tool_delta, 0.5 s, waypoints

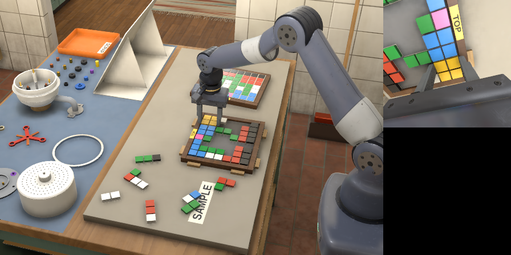R 59 979 1324, 0 100 0, -97 0 25, 51. Base. Camera 1035, 0 61 80, 100 0 0

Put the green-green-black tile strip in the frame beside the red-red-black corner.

R500500496500500500515 B500499500
